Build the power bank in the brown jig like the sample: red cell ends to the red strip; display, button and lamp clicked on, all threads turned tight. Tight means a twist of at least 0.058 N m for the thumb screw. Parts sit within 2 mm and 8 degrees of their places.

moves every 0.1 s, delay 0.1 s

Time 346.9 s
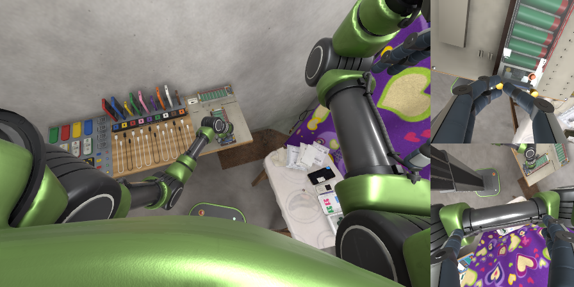C566 R558548283500600500517500599126t500425646i512574647m488574647e564573328 L510728356501600501598499519001t500509644i512489647m488493646e455651275 E510566

L500498496500563499500
L500498496499564500500t500495498i500508497m500504498
L499498496499564500500t500494497i500509496
L499498496499564500500
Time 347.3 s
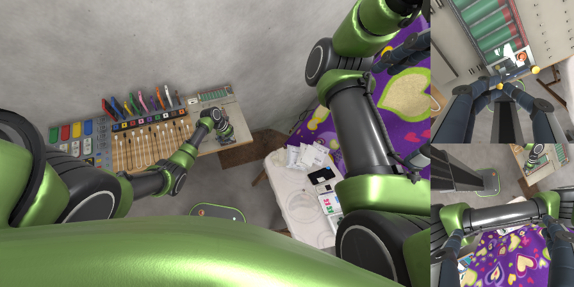C566 R558548283500600500517500599126t500425646i512574647m488574647e564573328 L510728355501600500590499456000t500509644i512489647m488494646e459647286 E510566

L498498496499563500500t500495498
L497498496500563500500
L497498496500563500500
L497499497500564501500
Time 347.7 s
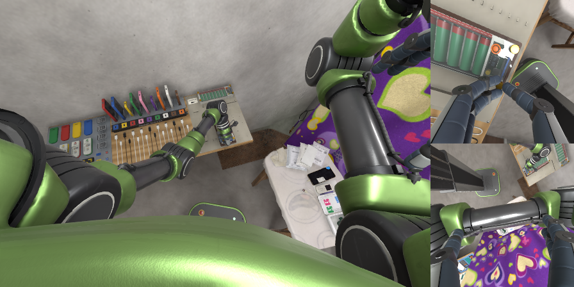C566 R558548283500600500517500599126t500425646i512574647m488574647e564573328 L509728354501600500536499407000t500508644i512489647m488494646e466641298 E510566

L497499497500564501500i500510496
L497499498500564501500
L496499498500564501500t500494498i500508497m500505498
L496498499500564502500
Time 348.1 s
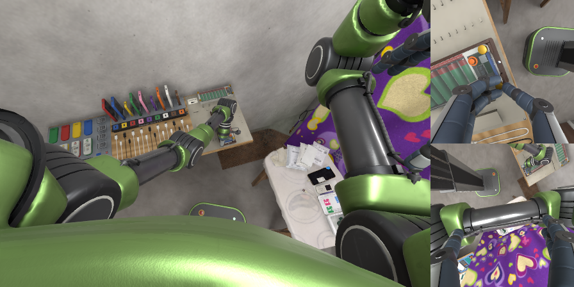C566 R558548283500600500517500599126t500425646i512574647m488574647e564573328 L508728354501600499464499407000t500508644i512489647m488494646e474635303 E510566

L497498500501564502500t500495498
L497499500501564501500
L497499500501564501500
L497498500501565501500
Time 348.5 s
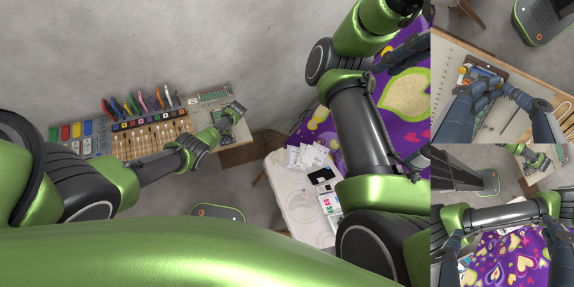C566 R558548283500600500517500599126t500425646i512574647m488574647e564573328 L507728355500600499410500456000t500508644i512490647m488494646e476636298 E510566

L498498501501565501500
L499499501501565501500
L499499501502564501500
L500498501502564501500
